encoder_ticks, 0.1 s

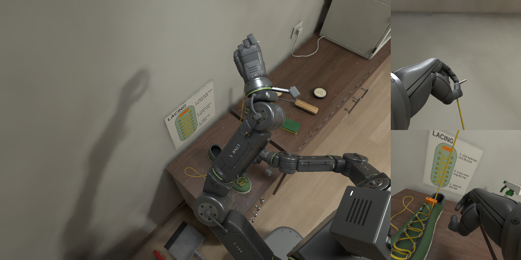R joints 24 37 -47 123 1 -63 76, 511 -78 158, 35 38 -86, 94 -13 32, 5, tips 14 27 90, 15 52 92, 6 36 63, -8 34 56, -18 32 50. L joints 110 9 -48 81 24 -57 65, 558 -61 822, 79 -56 -27, -38 -8 -92, 0, tips 15 -32 91, 16 -43 92, 6 -37 55, -8 -35 48, -18 -35 44. Torso joints 780. Base. Camera 193 322 1295, 46 -22 -86, -59 -80 -10
2317,2466,1508,3446,2058,1336,2914,5,14,27,90,15,52,92,6,36,63,-8,34,56,-18,32,50,3302,2147,1504,2966,2317,1395,2785,0,15,-32,91,16,-43,92,6,-37,55,-8,-35,48,-18,-35,44,780,0,0,2048

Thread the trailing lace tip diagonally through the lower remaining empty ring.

2317,2466,1509,3446,2059,1336,2914,5,14,27,90,15,51,92,6,36,63,-8,34,56,-17,32,50,3303,2147,1504,2966,2318,1395,2784,0,15,-35,88,17,-39,90,5,-37,55,-8,-35,49,-18,-35,44,780,0,0,2048
